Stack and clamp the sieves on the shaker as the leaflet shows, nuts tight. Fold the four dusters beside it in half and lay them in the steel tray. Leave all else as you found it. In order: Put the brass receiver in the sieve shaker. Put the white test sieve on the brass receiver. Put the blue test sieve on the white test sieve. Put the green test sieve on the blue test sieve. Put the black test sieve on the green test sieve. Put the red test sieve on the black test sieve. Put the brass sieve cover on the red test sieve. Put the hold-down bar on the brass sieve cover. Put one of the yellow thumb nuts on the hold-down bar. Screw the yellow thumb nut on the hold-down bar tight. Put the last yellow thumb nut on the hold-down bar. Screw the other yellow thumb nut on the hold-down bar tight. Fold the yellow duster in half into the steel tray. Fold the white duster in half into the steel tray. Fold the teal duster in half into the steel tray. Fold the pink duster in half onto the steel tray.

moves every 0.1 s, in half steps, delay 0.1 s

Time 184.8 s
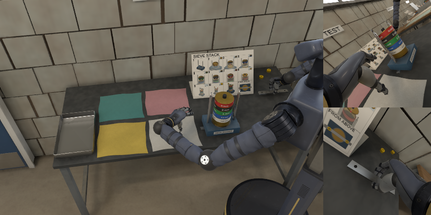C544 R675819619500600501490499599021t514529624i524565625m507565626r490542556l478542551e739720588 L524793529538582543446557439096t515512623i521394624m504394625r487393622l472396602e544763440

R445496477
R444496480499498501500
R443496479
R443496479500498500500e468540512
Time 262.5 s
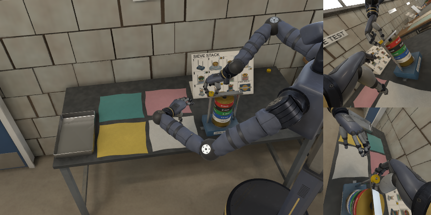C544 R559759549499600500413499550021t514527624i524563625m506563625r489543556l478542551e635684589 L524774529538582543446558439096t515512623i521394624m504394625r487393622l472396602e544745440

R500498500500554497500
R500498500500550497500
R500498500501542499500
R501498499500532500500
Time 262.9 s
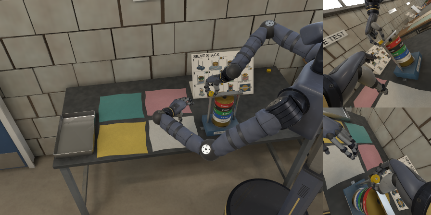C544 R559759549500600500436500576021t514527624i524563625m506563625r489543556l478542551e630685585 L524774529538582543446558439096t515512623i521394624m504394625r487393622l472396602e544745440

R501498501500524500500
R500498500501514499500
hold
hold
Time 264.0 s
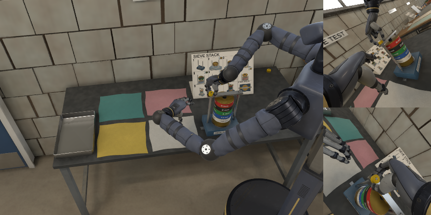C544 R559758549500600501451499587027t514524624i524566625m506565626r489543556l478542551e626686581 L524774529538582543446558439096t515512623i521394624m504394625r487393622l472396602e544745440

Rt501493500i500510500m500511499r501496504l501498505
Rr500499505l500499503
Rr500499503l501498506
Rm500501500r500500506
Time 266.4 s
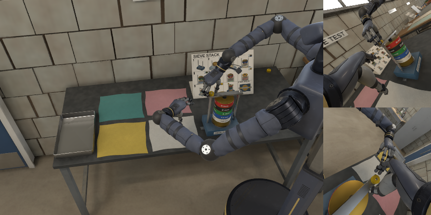C544 R559758548500600500422500438045t515516624i524576625m506577625r490540566l478539560e646691597 L524774529538582543446558439096t515512623i521394624m504394625r487393622l472396602e544745440

R500500497499428501500
R499500496499428501500
R499500499500428500500
R500500500500434500500e452510465
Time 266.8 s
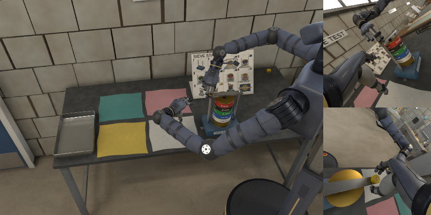C544 R559758548500600499459499409045t515516624i524576625m506577625r490540566l478539560e641700594 L524774529538582543446557439096t515512623i521394624m504394625r487393622l472396602e544745440

R500500500500444500500
R500498500503456500500
R500500500503468500500
R501500501500482500500
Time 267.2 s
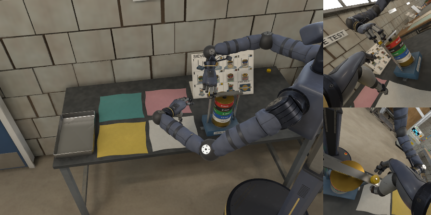C544 R559758548500600499501499400045t515516624i524576625m506577625r490540566l478539560e632702587 L524774529538582543446557439096t515512623i521394624m504394625r487393622l472396602e544745440

R501500501500492500500
hold
R500500500
hold
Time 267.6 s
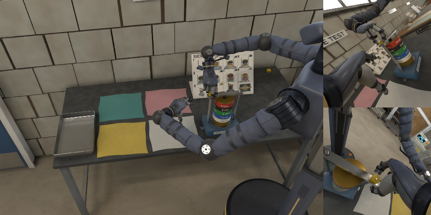C544 R559758548500600500510500400045t515516624i524576625m506577625r490540566l478539560e630702585 L524774529538582543446558439096t515512623i521394624m504394625r487393622l472396602e544745440

hold
hold
R500502500
hold
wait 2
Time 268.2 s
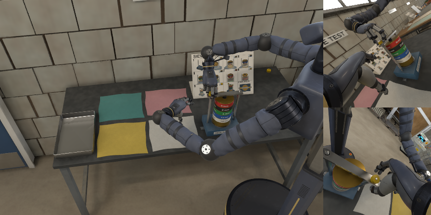C544 R559759548500600500510500400045t515516624i524576625m506577625r490540566l478539560e630703585 L524774529538582543446558439096t515512623i521394624m504394625r487393622l472396602e544745440

Rt500505500i500495500m500495500
hold
Rt500505500i500495500
Rt500504500i500495500m500495500
Rt500504500i500495500
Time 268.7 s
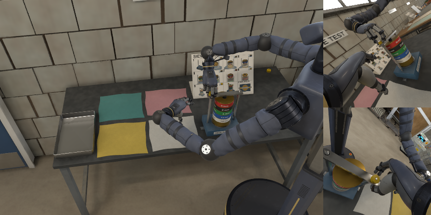C544 R559759548500600500510500400034t515522624i524571625m506571625r490540566l478539560e630703585 L524774529538582543446558439096t515512623i521394624m504394625r487393622l472396602e544745440

Rt500504500i500495500m500496500
Rt500504500i500495500m500495500
Rt500504500i500495500
Rt500499500i500495500m500495500
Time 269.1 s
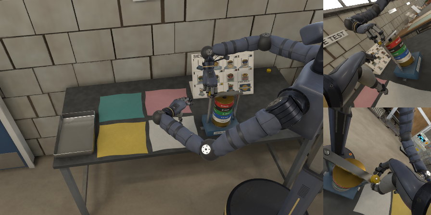C544 R559759548500600500510500400025t515525624i524565626m506566625r490540566l478539560e630703585 L524774529538582543446558439096t515512623i521394624m504394625r487393622l472396602e544745440

Rt500499500i500499500m500495500
Rt500504499i499498499m500499499
Rt501512497i499496498m500498498r500500498l501500498
R500500503t501515497i499494499m500497498r500500497
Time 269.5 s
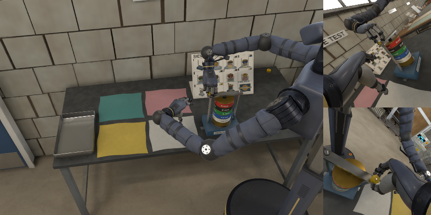C544 R559759548500600500510500400024t515525624i524564625m506564625r490540566l478539560e630703585 L524774529538582543446558439096t515512623i521394624m504394625r487393622l472396602e544745440

Rm500496498l501501497
Ri499493498m500494498r500500497l501500497
Rt501511497r500500497
Rl500500498
Rr500500497l500500498
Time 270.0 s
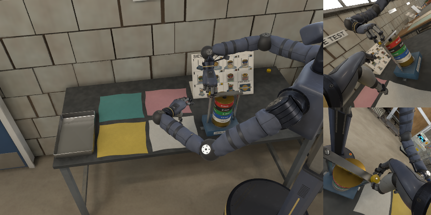C544 R559759548500600500510500400022t515527624i524564625m506564625r490540561l479539555e630703585 L524774529538582543446558439096t515512623i521394624m504394625r487393622l472396602e544745440

hold
R500500500500504500500m500495498r500501497l500501498
R500500500500512500500
R500498500500522500500
R500498500500532500500r500501498l500501498e526492523
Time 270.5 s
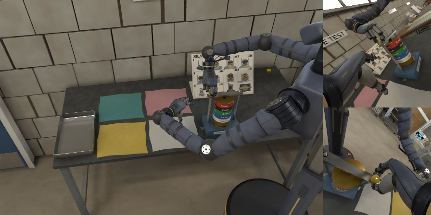C544 R559759548500600500501500400022t515527624i524563625m506564625r490541558l479540553e632703586 L524774529538582543446558439096t515512623i521394624m504394625r487393622l472396602e544745440

R500500500500540500500
R500500500500546500500
R500498500499552501500r499501499l500501499
R500500500499554501500e538482528
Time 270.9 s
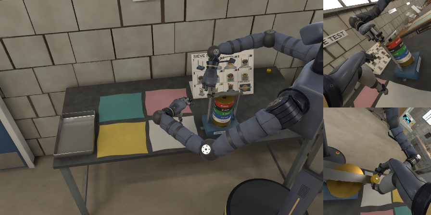C544 R559759548500600500466500406022t515527624i524563625m506564625r490542556l478541551e639701593 L524774529538582543446558439096t515512623i521394624m504394625r487393622l472396602e544745440

R500500500500554500500
R500500500500552500500
R499500501500552500500
R499500501500554500500e515450508
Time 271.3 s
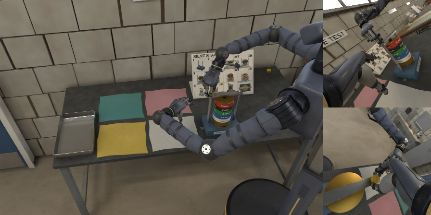C544 R559759548500600500432500427022t515527624i524563625m506564625r490542556l478542551e645695597 L524774529538582543446558439096t515512623i521394624m504394625r487393622l472396602e544745440

R500500500500554500500
R500500500500554500500
R500500500500554500500
R501500501499554499500
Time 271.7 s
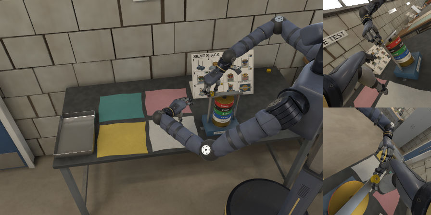C544 R559759548500600500411500455022t515527624i524563625m506564625r490542556l478542551e646685596 L524774529538582543446558439096t515512623i521394624m504394625r487393622l472396602e543745439

R501500501499554499500
R500500500500554500500t503513497m499494498r500501500
R500500500500554500500
R500500500500554500500t503514497i499493498m500493498
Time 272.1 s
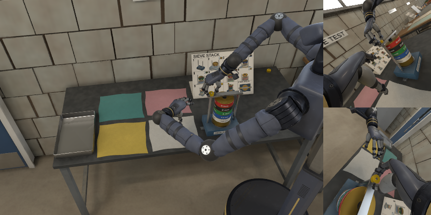C544 R559759548500600500400500494022t515527624i524563625m506565625r490543556l478542551e644679594 L524774529538582543446558439096t515512623i521394624m504394625r487393622l472396602e543745439

R500500500500554500500t503516496i498492498
R500500500500554500500i498491498
R500500500500554500500m500493497
R500500500500554500500i499491497e466500477
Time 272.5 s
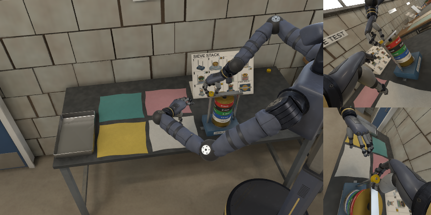C544 R559759549499600500406500535022t515527624i524563626m506564625r490543556l478542551e640682592 L524774529538582543446558439096t515512623i521394624m504394625r487393622l472396602e543745439

R500502500501554499500
R500502500501554499500
R500500500500552500500
R500500500500546500500
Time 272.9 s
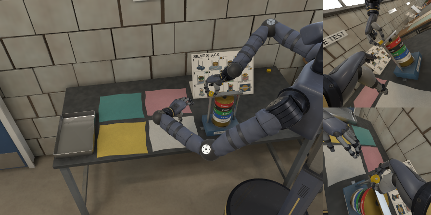C544 R559759549499600500432499573021t515527624i524563625m507564625r490543556l478542551e630684585 L524774529538582543446558439096t515512623i521394624m504394625r487393622l472396602e544745440

R500500500500538500500
R500500500500528500500t502515496i498493498m499494498e480502481
R500500500500520497500t503516496m499493498
Rt502511497i498494498m500495498
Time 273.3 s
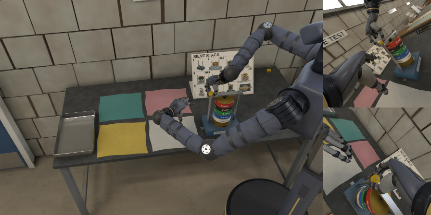C544 R559759549500600500450500587021t515527624i524563625m506564625r490543556l478542551e626685581 L524774529538582543446558439096t515512623i521394624m504394625r487393622l472396602e544745440

R500500500500502500500
Rm500495498
hold
Rt501507498i500497499m500497499
Rt500501500i500499500m500499500
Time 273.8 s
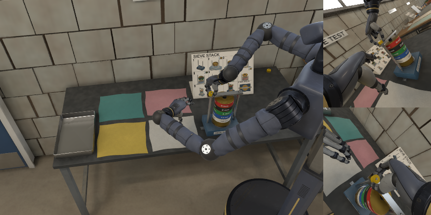C544 R559759549500600500451500587023t515526624i524564625m506565625r490543556l478542551e626685581 L524774529538582543446558439096t515512623i521394624m504394625r487393622l472396602e544745440

Rt500499500i500501500m500501500
Rt500498500i500503500m500503500
Rt500497500i500504500m500504500
Rt500494500i500508500m500507500r500499501l500499501
Rt500492500i500510500m500510500r500499502
Rt500494500r500498506l501498505
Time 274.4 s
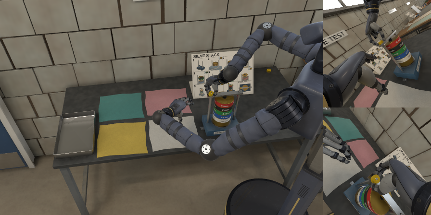C544 R559759549500600500451500587034t515521624i524570625m506570625r490542556l478542551e626685581 L524774529538582543446558439096t515512623i521394624m504394625r487393622l472396602e544745440

Ri500505500r500499504l501499503
Rl501498506
Rr500498503
R501500499r500498504l500499504
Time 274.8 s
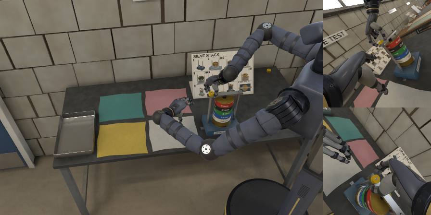C544 R559759549500600500451500587045t515517624i524576625m506577625r490541561l479539556e626685581 L524774529538582543446558439096t515512623i521394624m504394625r487393622l472396602e544745440

R502498496500496500500
R502498496500484500500r500500502
R501498499500470500500r500501501l501500501
R501500501500458500500r500501501
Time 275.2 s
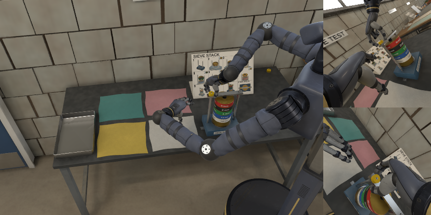C544 R559759548500600500444500583045t515517624i524577625m506577625r490539565l478539559e628685583 L524774529538582543446558439096t515512623i521394624m504394625r487393622l472396602e544745440

R501500501500448500500r500501501e534488529
R501500501500438500500
R501500501499432501500e548488535
R501498501499430501500
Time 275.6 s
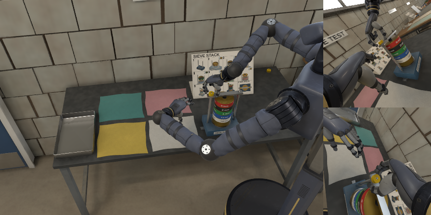C544 R559759548500600501414500552045t515517624i524577625m506577625r490540566l479539560e636682590 L524774529538582543446558439096t515512623i521394624m504394625r487393622l472396602e544745440

R500498500499430501500
R500500500500430500500e536488522
R501500501500432500500
R500500500497438500500e515478505
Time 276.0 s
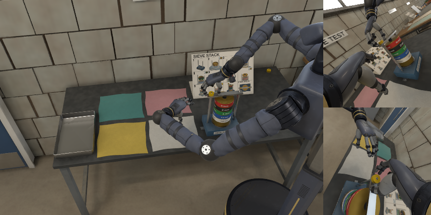C544 R559759548500600501400500500045t515517624i524577625m506577625r490540566l479539560e644680594 L524774529538582543446558439096t515512623i521394624m504394625r487393622l472396602e544745440

R500500500497442500500e503478497
R499498501500446500500
R497498503501448501500e511546515
R499500501499446501500e517582522
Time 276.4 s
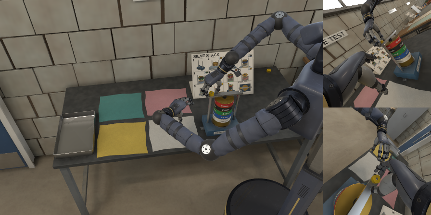C544 R559758548500600501409500458045t515517624i524577625m506577625r490540566l479539560e645681595 L524774529538582543446558439096t515512623i521394624m504394625r487393622l472396602e544745440

R503502503500440500500
R501500501500434500500
R500500497500430500500
R500500497500428500500
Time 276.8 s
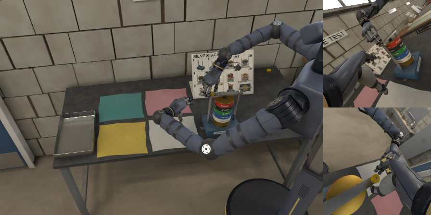C544 R559758548500600500438500422045t515517624i524577625m506577625r490540566l479539560e644697596 L524774529538582543446557439096t515512623i521394624m504394625r487393622l472396602e544745440

R499500499500428500500
R500500500499432501500e454516466
R500500500500440500500
R500500500501450501500
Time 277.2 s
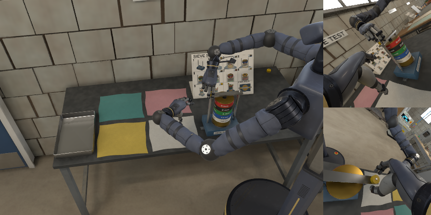C544 R559758548500600499485499401045t515517624i524577625m506577625r490540566l479539560e634701589 L524774529538582543446557439096t515512623i521394624m504394625r487393622l472396602e544745440

R500500500501466501500
R500500500501478499500
hold
R501500501500498500500
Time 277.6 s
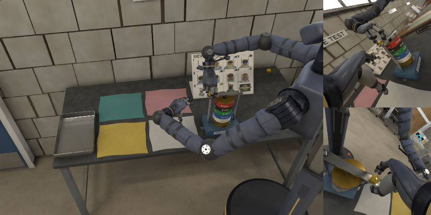C544 R559759548500600499509499400045t515517624i524577625m506577625r490540566l479539560e630702585 L524774529538582543446558439096t515512623i521394624m504394625r487393622l472396602e544745440

hold
hold
Rt500504500i500496500m500496500
Rt500505500i500495500
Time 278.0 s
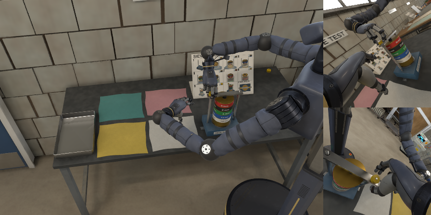C544 R559759548500600499509499400044t515517624i524576625m506576625r490540566l479539560e630702585 L524774529538582543446558439096t515512623i521394624m504394625r487393622l472396602e544745440

Rm500496500
Rt500504500i500495500m500496500
Rt500504500i500495500m500496500
Rm500496500
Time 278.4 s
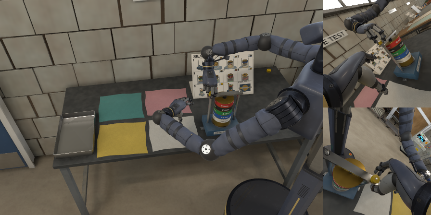C544 R559759548500600499509499400032t515523624i524569625m506571625r490540566l479539560e630702585 L524774529538582543446558439096t515512623i521394624m504394625r487393622l472396602e544745440

Rt500504500i500495500m500496500
Rt500504500i500495500m500496500
Rt500499500m500496500
Ri500495500m500496500
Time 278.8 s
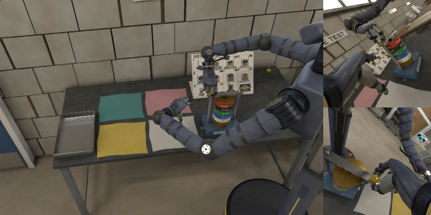C544 R559759548500600499509499400026t515525624i524565625m506566625r490540566l479539560e630702585 L524774529538582543446558439096t515512623i521394624m504394625r487393622l472396602e544745440

Ri499500500m500496500
Ri500501500m500496500
R500500500m500498500
Rt500507499i500495499m500498499l500500499
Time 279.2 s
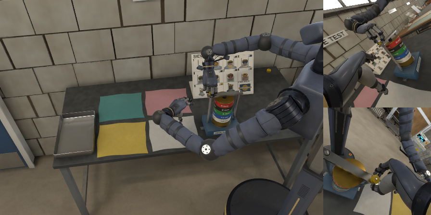C544 R559758548500600499509499400026t515523624i524564626m506563625r490540566l479539560e630702585 L524774529538582543446558439096t515512623i521394624m504394625r487393622l472396602e544745440

Rt501513498i499492498m500496498r500500497l500500497
Rt500509499i499494499m500497499l501500497
Rt501509498i499495499m500496498r500500497
Rt501510497i499494498r500500497l501501497
